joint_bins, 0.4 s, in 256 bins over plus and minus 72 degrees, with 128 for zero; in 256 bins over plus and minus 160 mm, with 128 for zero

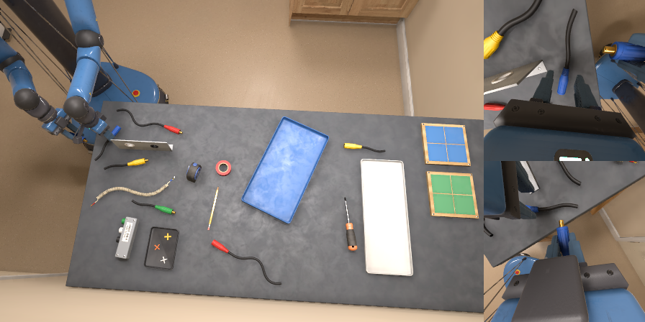R joints 2 -8 127 9 -87 -25, 477 -194 63, 52 14 -84, 40 -91 10, 20. L joints -36 34 74 -3 -105 142, 537 -103 54, 7 2 -100, -95 -29 -7, 42. Torso joints 631. Base. Camera 1280 -8 1297, -23 19 -95, 65 76 -1

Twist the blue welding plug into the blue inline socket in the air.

128 128 128 128 128 128 0 128 127 123 128 133 129 75 128 128 128 128
